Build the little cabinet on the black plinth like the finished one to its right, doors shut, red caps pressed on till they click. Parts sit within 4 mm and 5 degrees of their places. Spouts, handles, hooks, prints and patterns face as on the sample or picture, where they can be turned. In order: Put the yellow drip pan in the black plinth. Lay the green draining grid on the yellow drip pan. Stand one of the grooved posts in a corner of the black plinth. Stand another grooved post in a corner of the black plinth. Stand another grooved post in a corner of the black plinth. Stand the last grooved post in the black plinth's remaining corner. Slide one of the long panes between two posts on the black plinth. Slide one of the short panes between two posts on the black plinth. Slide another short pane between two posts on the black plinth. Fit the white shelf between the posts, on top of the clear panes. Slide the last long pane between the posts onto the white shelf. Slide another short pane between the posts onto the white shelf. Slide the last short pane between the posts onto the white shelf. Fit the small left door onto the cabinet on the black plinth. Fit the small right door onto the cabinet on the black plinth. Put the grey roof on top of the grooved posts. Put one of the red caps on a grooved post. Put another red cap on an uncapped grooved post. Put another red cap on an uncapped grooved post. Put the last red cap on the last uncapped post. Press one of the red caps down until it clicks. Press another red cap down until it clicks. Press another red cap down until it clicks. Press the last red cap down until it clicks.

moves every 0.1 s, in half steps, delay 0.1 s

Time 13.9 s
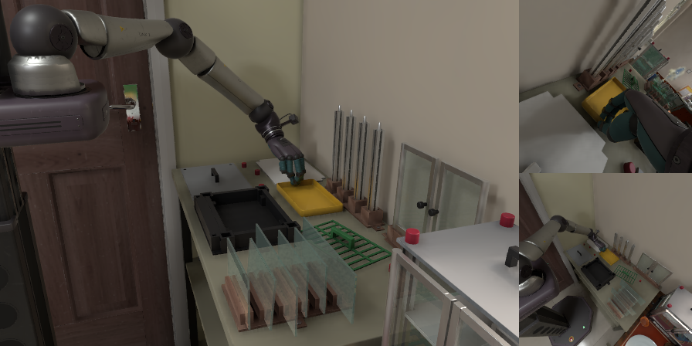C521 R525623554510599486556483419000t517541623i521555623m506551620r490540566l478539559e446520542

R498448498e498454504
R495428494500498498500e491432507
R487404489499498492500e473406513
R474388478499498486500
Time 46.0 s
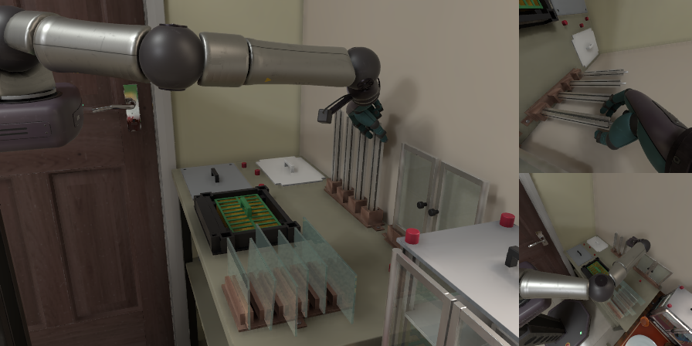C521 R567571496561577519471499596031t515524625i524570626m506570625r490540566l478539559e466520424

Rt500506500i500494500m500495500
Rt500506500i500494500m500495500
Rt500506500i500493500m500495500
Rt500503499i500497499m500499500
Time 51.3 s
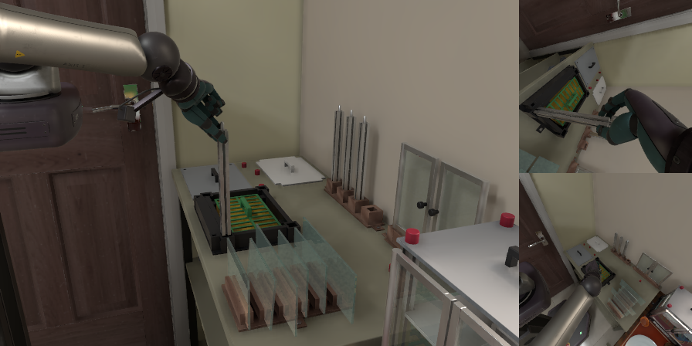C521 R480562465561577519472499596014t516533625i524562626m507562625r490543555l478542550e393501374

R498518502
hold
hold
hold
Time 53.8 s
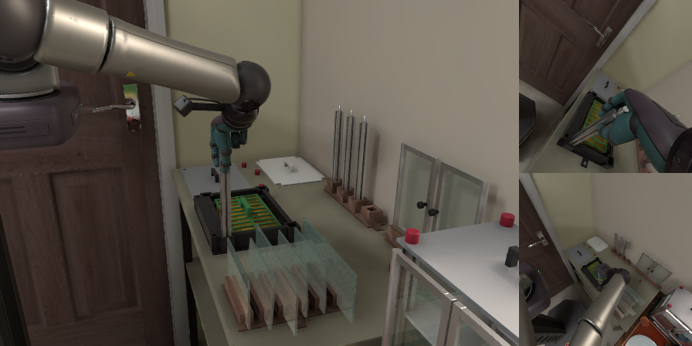C521 R481578465495598518472481594014t514534624i524562626m506564626r490543558l478541553e427503383

R500554502498500500500
R500550502
hold
hold
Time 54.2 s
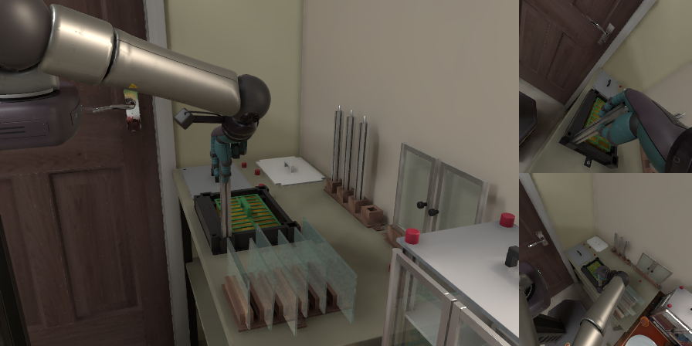C521 R481583465495598518472481594013t514535624i524562626m506564625r490543558l478541553e428506384

R500530502
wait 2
R500530502t501502499i499497499m500498499
Rt500499500i500499500m500499500
Rt500498500i500502500m500502500
Rt500496501i500504500m500504500
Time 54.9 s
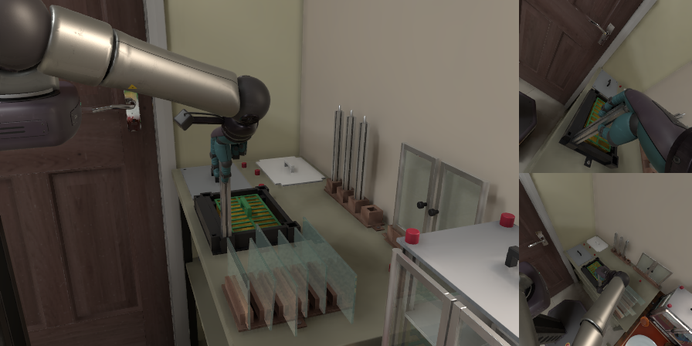C521 R481583465496598518472481594015t514534623i525563626m506566626r490543558l478541553e428507384

R500526502t500490501i500510499m500508500r500500502l500500501
Rt501490501i500510499m500507500r500500503l500500503
Ri499507499m500502500r500498505l501498505
Ri499501500r500498504
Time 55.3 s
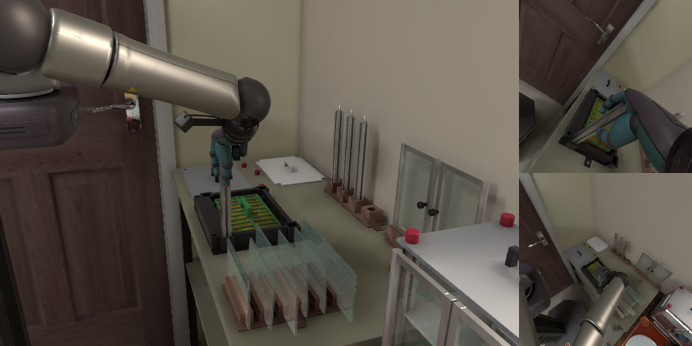C521 R481583465496598519472480594031t514526624i525572625m506573626r490542560l478541554e428507383

Ri499498500r500498503l501499503
Rt500499500r500500502
R498518502r500500502l500500501
R498506502i500499500l500500501
R498478502
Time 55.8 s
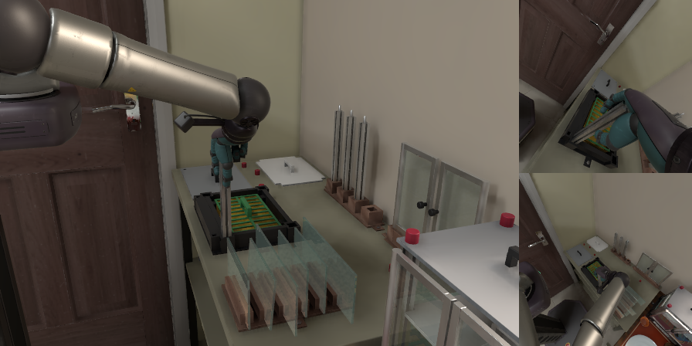C521 R481583465496598519472481594034t515523624i524572625m506572625r490540565l479539559e427507383

R498440502e492464501
R498398504e486444501
R498366502e478428502
R502362504e482428506
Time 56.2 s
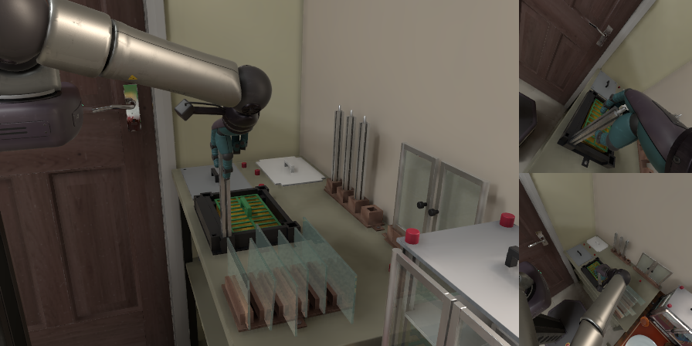C521 R482577465495598518472482594034t515522624i524571625m506572625r490540566l479539560e426503383

R515376511500500496500
R538406524501502492500
R568442542500502484500
R594472557502504478500
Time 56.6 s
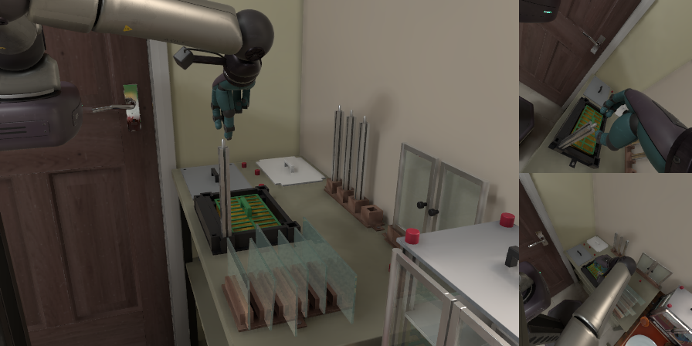C521 R484557466497598517472483594034t515522624i524571625m506572625r490540566l479539560e425492385

R611490570501504470500
R620498575501504468500
R624502577501504464500e579518553
R626504576501504464500e580524557
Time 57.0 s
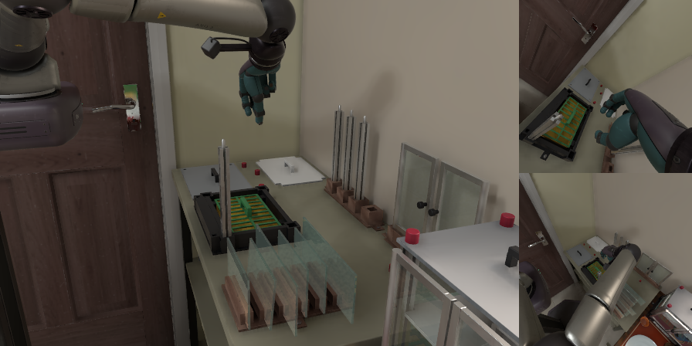C521 R500553476510598518472486595034t515522624i524571625m506572625r490540566l479539560e435492391

R626504576501504464500
R626504576503504464500
R628504576503502464500
R628506576502502462500
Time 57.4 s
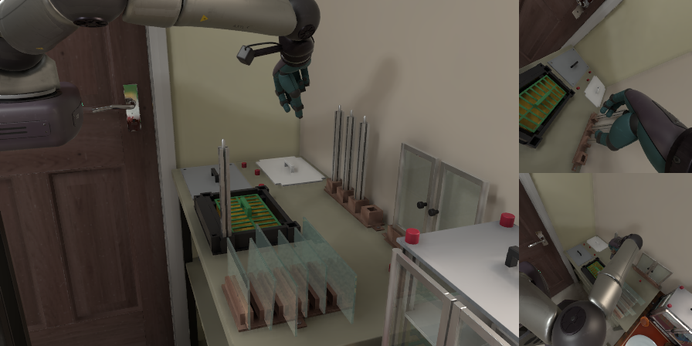C521 R521553488529594518471491595034t515522624i524571625m506572625r490540566l479539560e448495401

R628504576500502462500
R626506576500502462500
R626504574501502464500e563540588
R615514569501500468500e557552587
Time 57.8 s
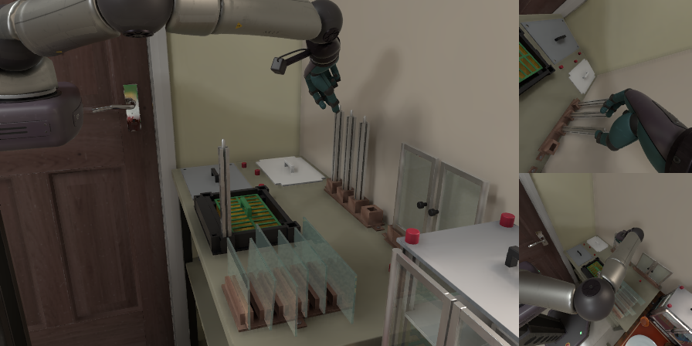C521 R543554500546587519471495596034t515522624i524571625m506572625r490540566l479539560e459499413

R598528559501500472500
R572542543500500480500
R544546524
R521538510
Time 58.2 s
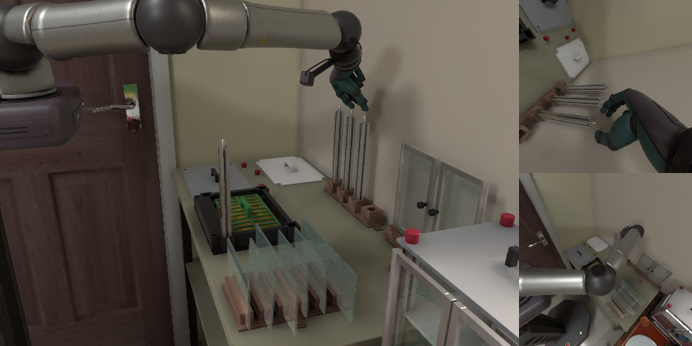C521 R560557510559578519470499596034t515522624i524571625m506572625r490540566l479539560e467507426

R506524503
hold
hold
R496500500500500498500
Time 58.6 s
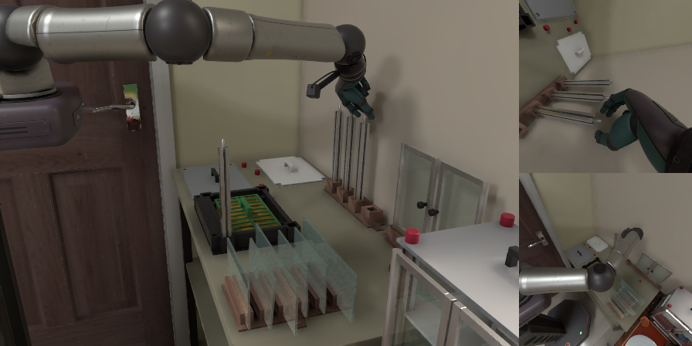C521 R563562512561577519471500596034t515522624i524571625m506572625r490540566l479539560e468511429

hold
hold
hold
hold
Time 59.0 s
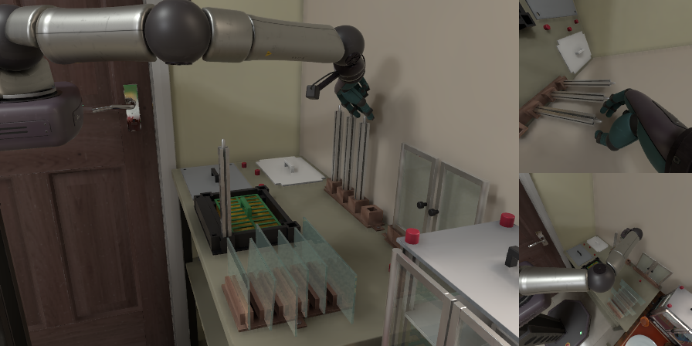C521 R563562512562577519471500596034t515522624i524571625m506572625r490540566l479539560e468511428

hold
R498498498
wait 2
R498506498
R498516500
R496530500
R496540502
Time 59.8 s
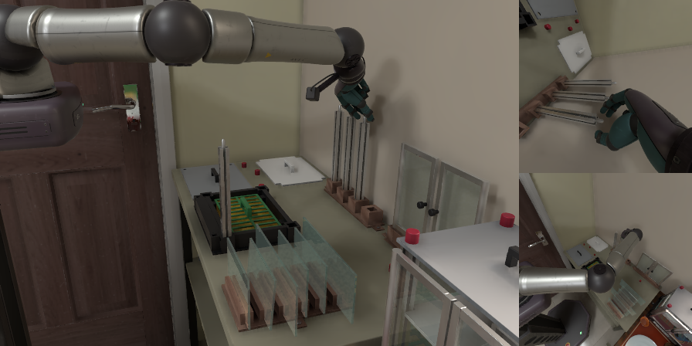C521 R563563511561577519471500596034t515522624i524571625m506572625r490540566l479539560e468511428

R496540502
R496534502500500502500
hold
R498508500
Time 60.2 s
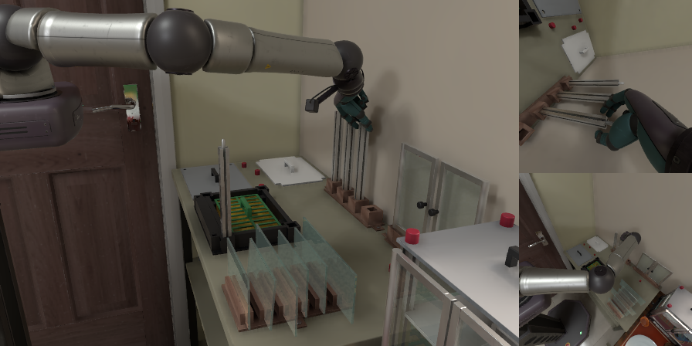C521 R563570512561577519471500596034t515522624i524571625m506572625r490540566l479539560e468514429

R498502500
hold
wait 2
Rt500504500i500496500m500495500
hold
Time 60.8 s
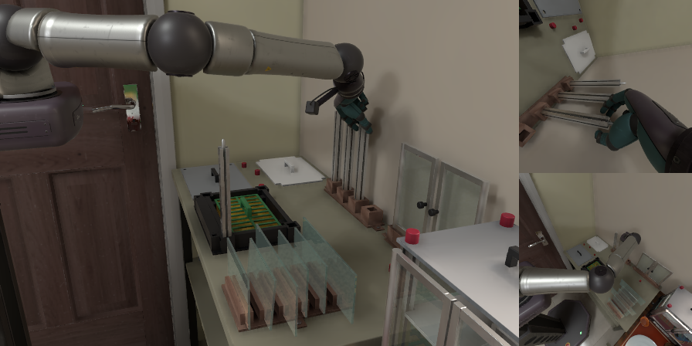C521 R563571512561577519471500596034t515522624i524571625m506572625r490540566l479539560e469515429

Rt500504500i500496500m500495500
Rt500504500i500496500m500495500
Rt500504500i500496500m500495500
Rt500504500i500496500m500495500
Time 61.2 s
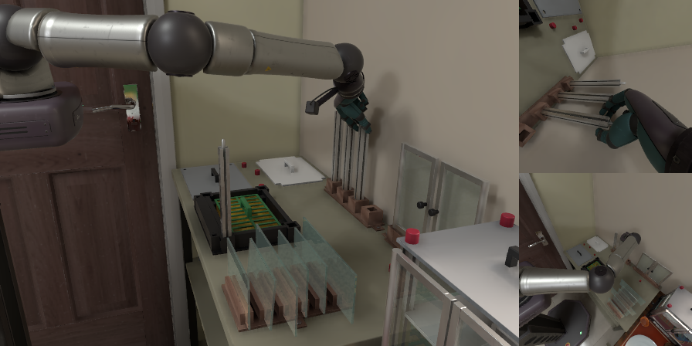C521 R563571512561577519471500596023t515527624i524566625m506565626r490540566l479539560e469515429

Rt500504500i500495500m500495500
Rt500499500i500495500m500499500
Rt500501500i500499500m500498499
Rt501509498i499498499m500496498r500500499l500500499
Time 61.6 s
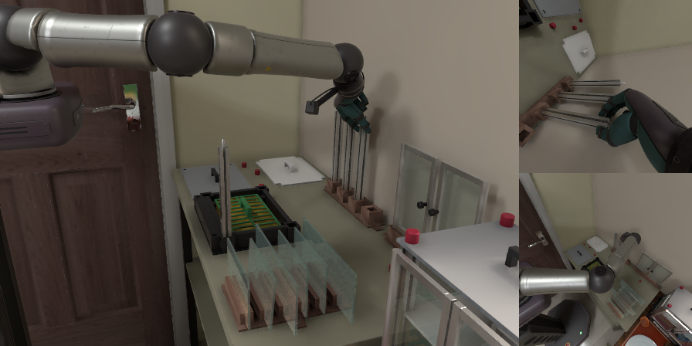C521 R563570512561577519471500596017t515529625i524561626m506561626r490540566l479539560e469515429

Rt502517495i499495498m500492497r500500497l500500497
Rt502521493i499492497m500490496l501500497
Ri499491497r500500497
Ri498490497m499489496r500500497l501501498
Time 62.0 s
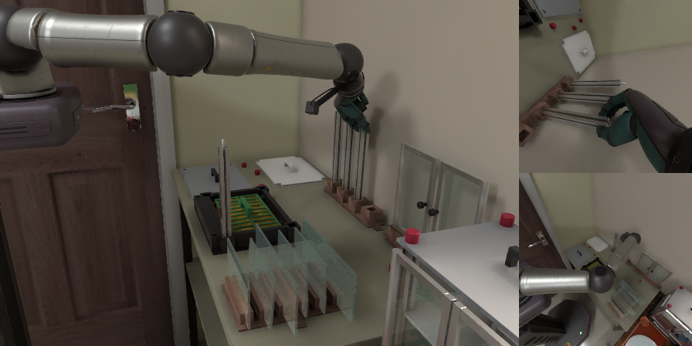C521 R563571512561577519471500596014t516532624i524561625m507560625r490540563l479539557e469515429

R498492500l501501498
R498478500r500500497l500500498
R498456500i499491497l500500498
R496432500r500501497l500500498
R489416493
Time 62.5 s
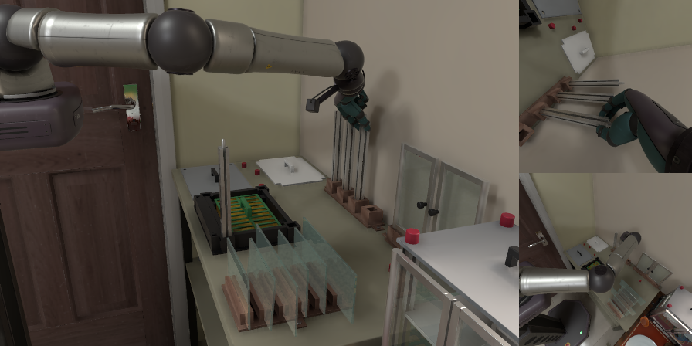C521 R563568512561577519470500596014t516532624i523561625m506560626r490540559l479540554e469514429

R474412482l500501498
R452424462e468456441
R424450441t501519493r499501499e449462410
R400474423
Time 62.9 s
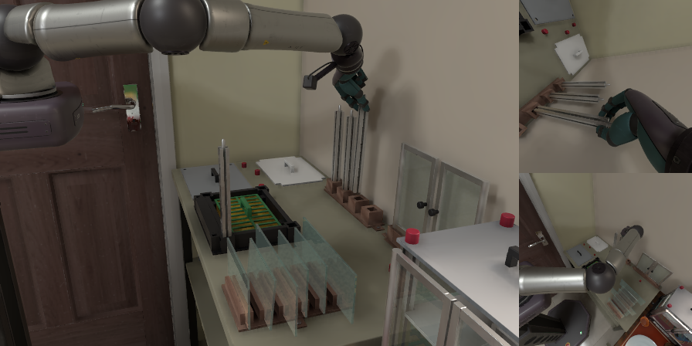C521 R560556510561577519471500596014t516532624i524561625m506560626r490541557l478541552e466505425

R387490414
R381496409500500500500t500519494r500501499l500501499
R379498409
R377498409
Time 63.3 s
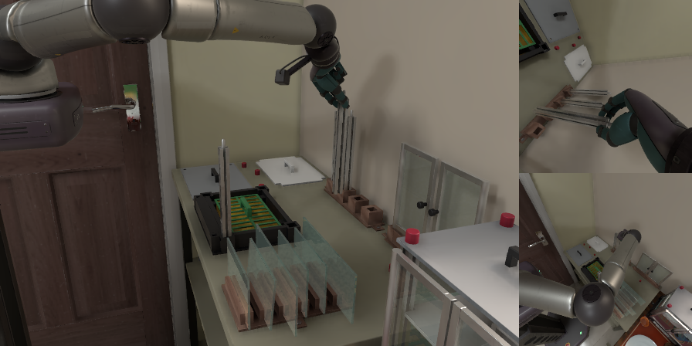C521 R544553497561577519471500596014t516532624i524561625m506560626r490542556l478541551e455500407

R377498409500500500500
R388508416
R405524429
R431540450e435528452
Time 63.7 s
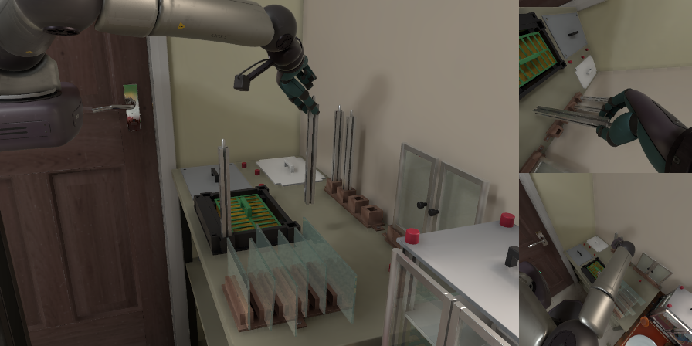C521 R525553482562576518471500596014t515532624i524561625m506560626r490543556l478542551e437497391

R459546472e465534471
R481538488e485526485
hold
hold
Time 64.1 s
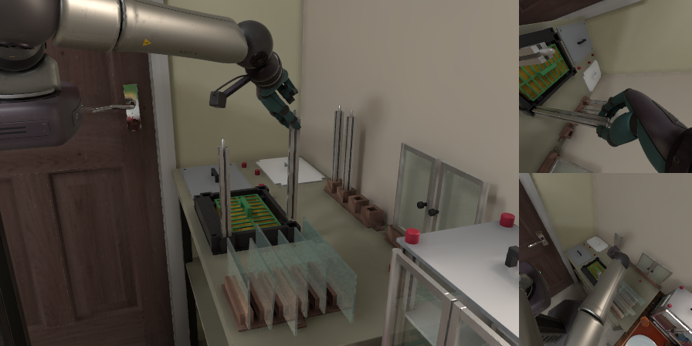C521 R517559476562577519471500596014t515532624i524561625m506560626r490543556l478542551e429501385

hold
R496498500
hold
hold
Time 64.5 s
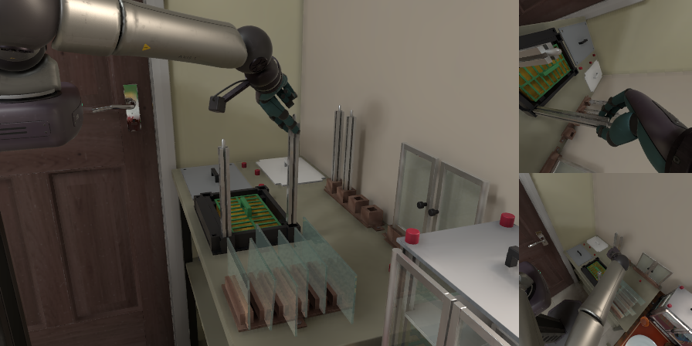C521 R517560476561577519471500596014t515532624i524561625m506560626r490543556l478542551e429501385

R498500500500498500500
R498500502500496500500
R498504502502492498500
R496506502502488498500
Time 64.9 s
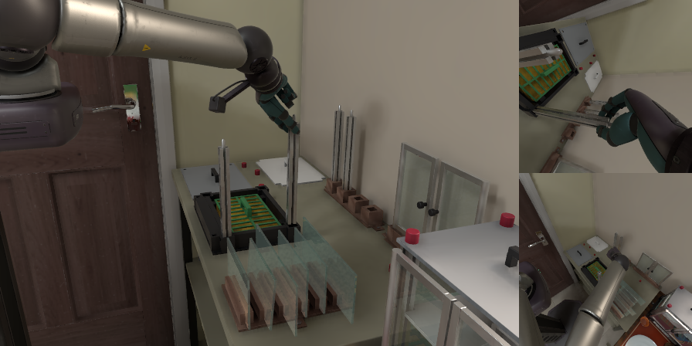C521 R517561476561577519470500595014t515532624i524561625m506560626r490543556l478542551e430502385

R496512502500490498500
R496516500
R498516502
R498516500
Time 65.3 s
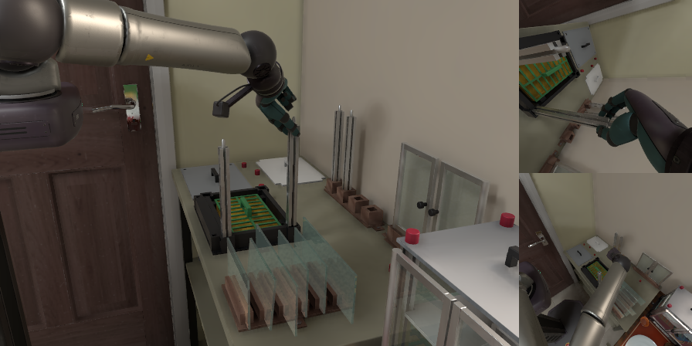C521 R517562476561576522465500594014t515532624i524561625m506560626r490543556l478542551e430505385

R498516500
hold
hold
hold
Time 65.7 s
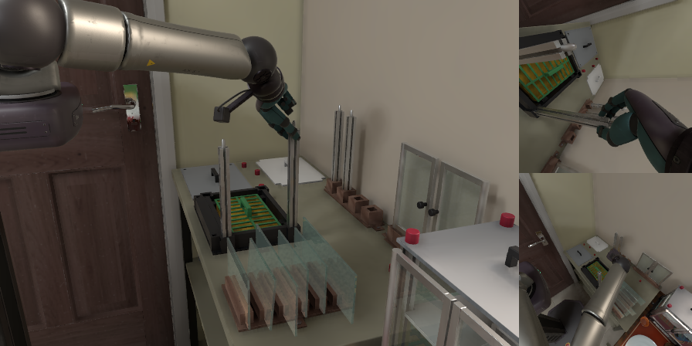C521 R517564476561576523465500594014t515532624i523561625m506560626r490543556l478542551e431506385

R498500500500500504500t501517494i499493497m500491495
R498502500499500510500t501514496i499494498m500492496r500501500
R502502500498502524500t500511497i500495499m500493497
R502504502497502534500t500509497i500496499m499494497
R506504501496502545500t500508498i500497499
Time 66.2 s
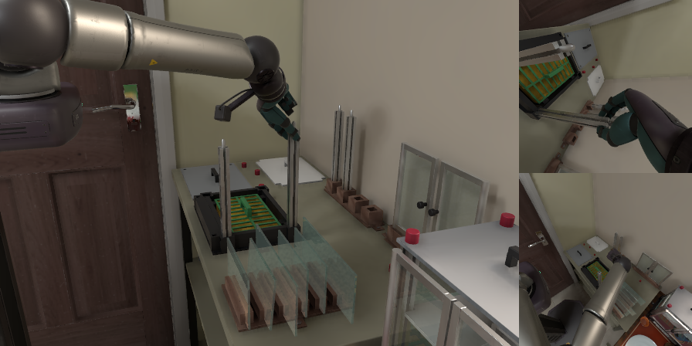C521 R517565476557579522465499594014t514531624i524561625m507560625r490543556l478542551e432506386

R506506501497502551500t501508498m500495498
R506506501497502553500t502507499i500498500m500496499l500500501
R506506501497502555500r500499501
R506508501497500555500l501499501
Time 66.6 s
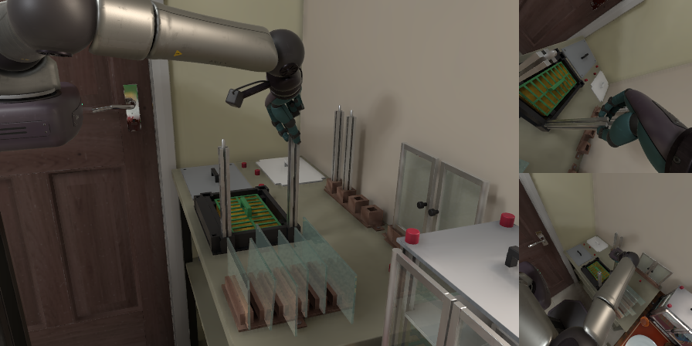C521 R517566476536591521467492594015t514530624i524561625m506560625r490543556l478542551e440503392

R508510501499498554500i499498499l501499501
R506516501499498550500r500500501
R504526500498498544500t502506499
R502538500499498532500e538538537
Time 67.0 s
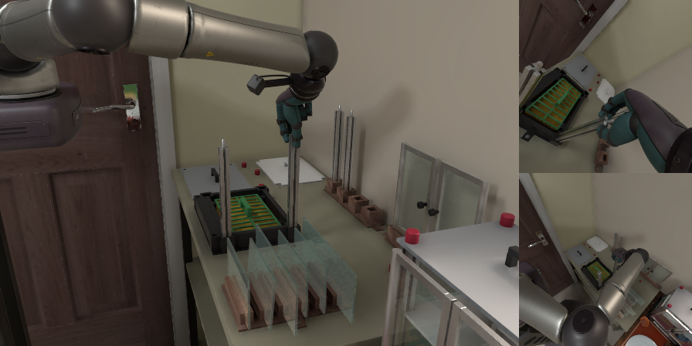C521 R518567476509598520470484594015t514530624i524561626m506560625r490542557l478541552e449504400

R500550500t503506498l500500501
R498554500499500510500
R498554500t502506499m500496499r500500501
R496562500
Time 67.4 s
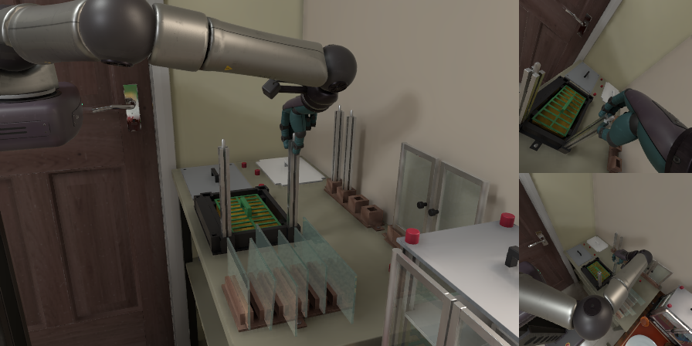C521 R518572476496598520472479594014t514532623i524562625m506561625r490542558l478541553e454508404

R498560502
R496560502
R496560502
R496558502
